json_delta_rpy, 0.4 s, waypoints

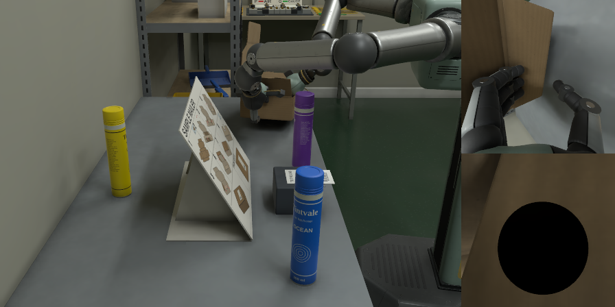R 603 -147 43, 79 -4 -61, 2 100 -4, 0, tips 0 -11 145, 23 10 147, 0 4 146, -23 -1 144. L 609 141 102, -2 -76 -65, 1 65 -76, 49, tips 0 35 145, 23 -31 146, 0 -31 146, -23 -32 147. Base. Camera 377 1672 624, 19 -89 -40, -98 -21 -1

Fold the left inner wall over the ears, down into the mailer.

{"right": {"position": {"x": -0.9, "y": 3.7, "z": -6.6}, "rotation": {"roll": -0.5, "pitch": -0.1, "yaw": 0.2}, "thumb": {"thumb_x": 0.0, "thumb_y": 30.7, "thumb_z": -18.6}, "index": {"index_x": 0.0, "index_y": -18.4, "index_z": -8.1}, "middle": {"middle_x": 0.0, "middle_y": -15.2, "middle_z": -8.7}, "ring": {"ring_x": 0.0, "ring_y": -9.0, "ring_z": -5.3}}, "left": {"position": {"x": -0.4, "y": -9.4, "z": 0.1}, "rotation": {"roll": -0.4, "pitch": -0.2, "yaw": -0.5}, "grip": 0.42, "thumb": {"thumb_x": 0.0, "thumb_y": 0.4, "thumb_z": 0.4}, "index": {"index_x": 0.0, "index_y": -4.0, "index_z": 0.7}, "middle": {"middle_x": 0.0, "middle_y": -3.3, "middle_z": 0.7}, "ring": {"ring_x": 0.0, "ring_y": -3.0, "ring_z": 1.0}}, "base": {"forward": 0.2, "left": 0.0, "turn_left": 0.0}}
